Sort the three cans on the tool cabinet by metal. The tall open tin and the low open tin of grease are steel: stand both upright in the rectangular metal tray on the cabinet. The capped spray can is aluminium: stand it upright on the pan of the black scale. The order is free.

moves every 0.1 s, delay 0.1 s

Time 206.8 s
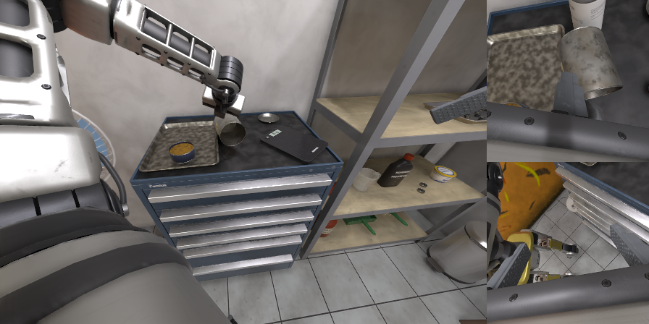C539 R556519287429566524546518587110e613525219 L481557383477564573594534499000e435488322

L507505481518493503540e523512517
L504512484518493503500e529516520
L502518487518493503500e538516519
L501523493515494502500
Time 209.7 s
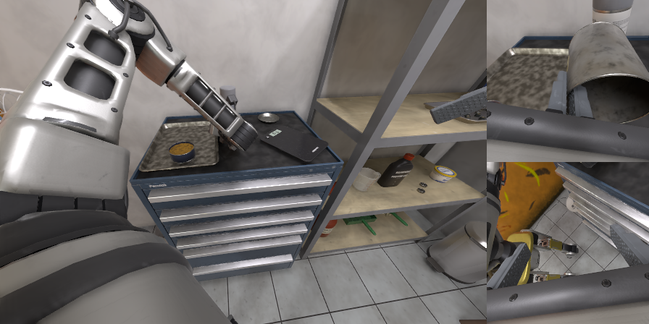C539 R556519287429566524546518587110e613525219 L478563386460528587589535530006e448497331

hold
hold
hold
L489497497494499496500
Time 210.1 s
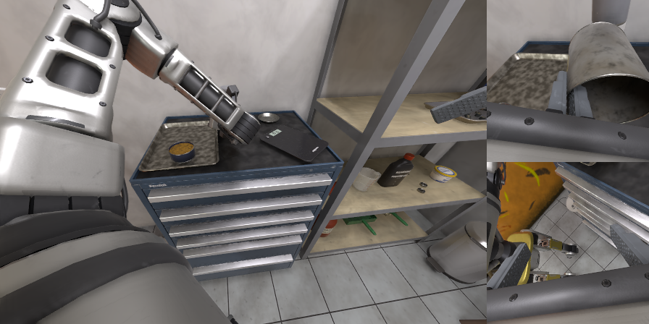C539 R556519287429566524546518587110e613525219 L478560385459528587589535530006e448496330

L479494495487497492500
L476494494484496490500
L479495495484496491500
L481496497484496491500
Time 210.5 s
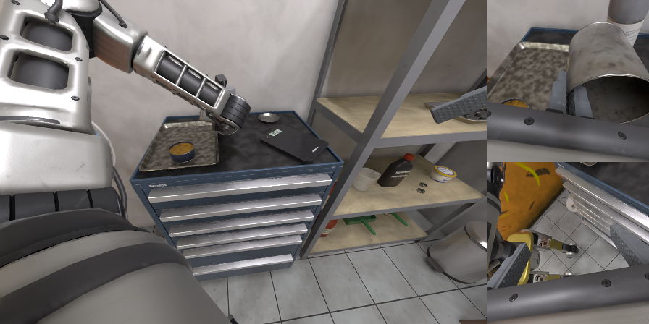C539 R556519287429566524546518587110e613525219 L470558383460548578591530528006e429496325

L481496498485496491500
L482496499485496490500
L483496500484496490500
L484497501484496491500
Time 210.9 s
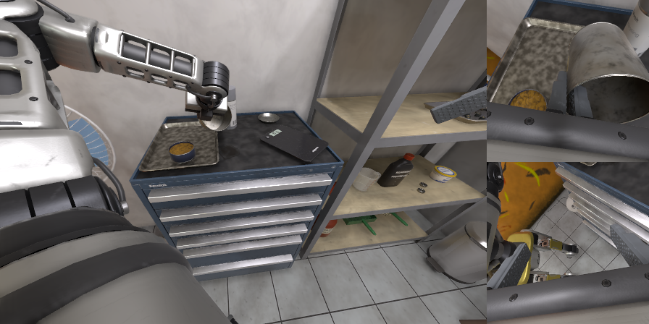C539 R556519287429566524546518587110e613525219 L462557382465571562594523527006e416502320

L485497501485496491500
L485496502485496491500
L485496503484496491500
L486496505484496491500
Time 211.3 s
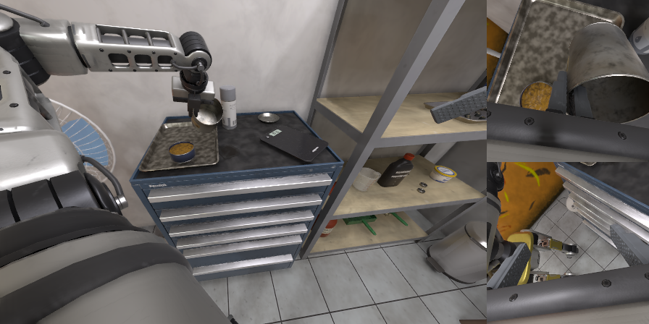C539 R556519287429566524546518587110e613525219 L455555383473587540595517527006e412506318

L487496505485496491500
L487496506485496491500
L487496507485496490500
L486497508484496491500
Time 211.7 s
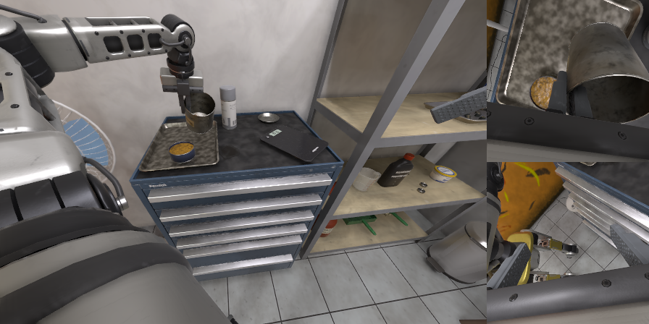C539 R556519287429566524546518587110e613525219 L450554386485597516595510529006e414506320

L485498508484496491500
L486500508485496491500
L485503508485496491500
L487507508486496492500
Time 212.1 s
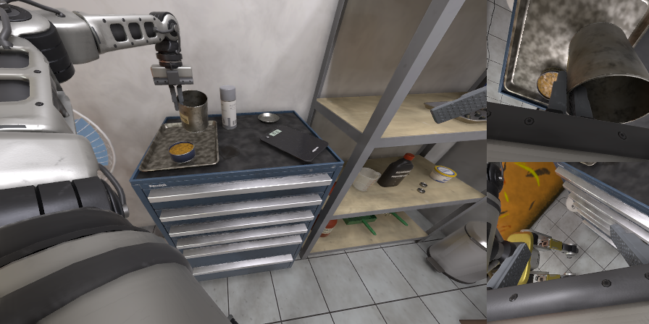C539 R556519287429566524546518587110e613525219 L443553389499600492594504533006e423505326

L489510508487497492500
L491514506490498494500
L492520505495498496500
L494522503498499498500
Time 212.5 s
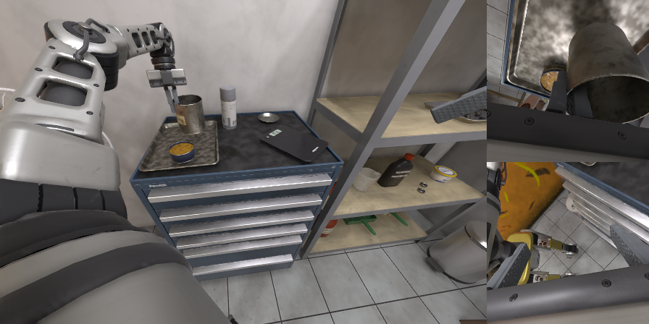C539 R556519287429566524546518587110e613525219 L439559391509596474593500536006e435512334

L496518502
L499511501
hold
hold
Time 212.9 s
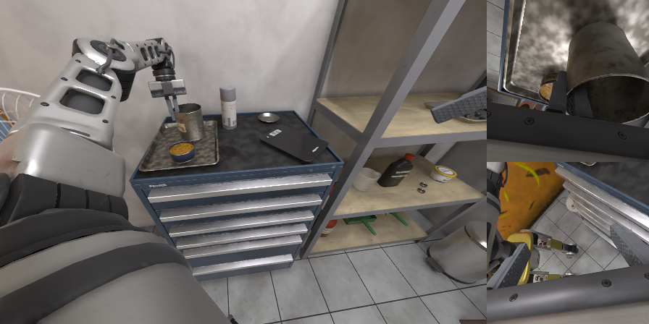C539 R556519287429566524546518587110e613525219 L438566392511596473593500537006e435515335

hold
hold
L500501500499500500500
L500503500
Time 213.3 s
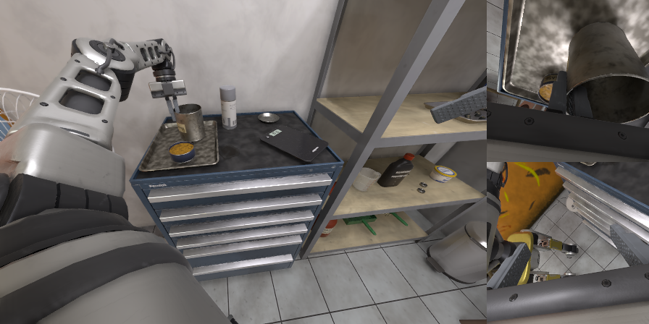C539 R556519287429566524546518587110e613525219 L438566392511596473593500537006e436515335

L500504500
L500504500
L500504500
L500504500
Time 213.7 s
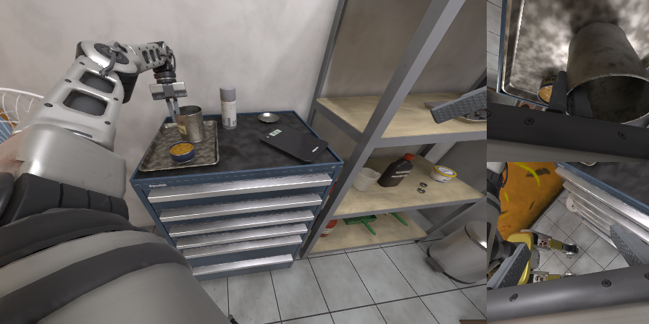C539 R556519287429566524546518587110e613525219 L438567392511596473593500537006e436516335

L499504500
hold
L500500500500500500500
hold
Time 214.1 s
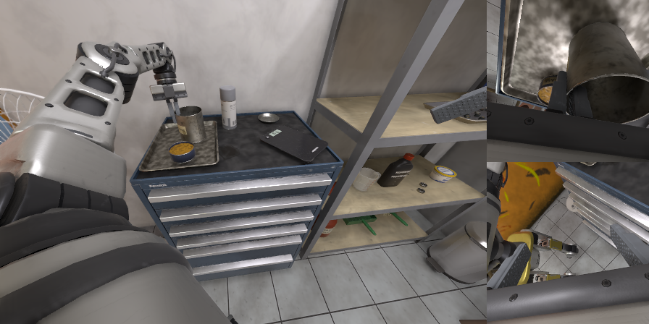C539 R556519287429566524546518587110e613525219 L438567392511596473593500537006e435516335

hold
hold
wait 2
L499500500500500500540
hold
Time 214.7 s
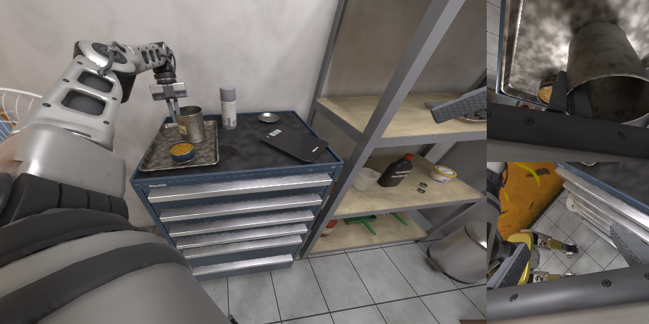C539 R556519287429566524546518587110e613525219 L438567392511596473593500537006e435516335

hold
hold
hold
hold
L500488501
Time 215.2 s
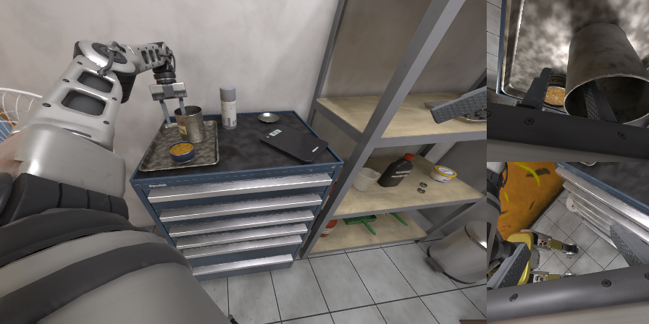C539 R556519287429566524546518587110e613525219 L438567392511596473593500537046e435516335

L501474501
L507466497502501501500
L511465492504501501540
L513471487507502501540e467475478
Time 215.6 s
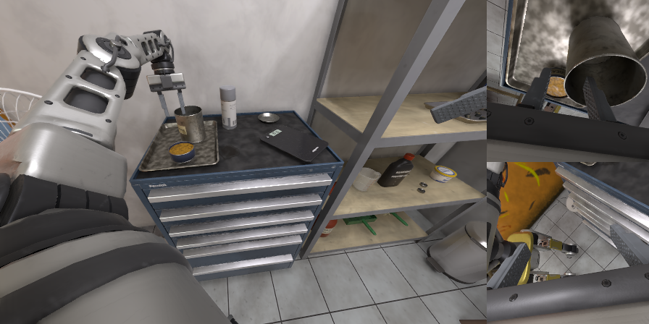C539 R556519287429566524546518587110e613525219 L440556392510596475593500536048e434508332

L515482485509503502540e461486476
L517489485511504503500e464494478
L522491487513504503500e472497481
L529490490515505503500
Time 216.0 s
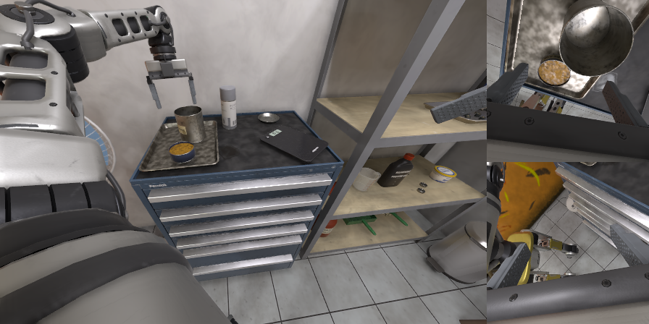C539 R556519287429566524546518587110e613525219 L446549386505599489595498532103e419504323

L532489498517506503500
L532489507517506503500
L531490514517506504500
L531489518517506504500
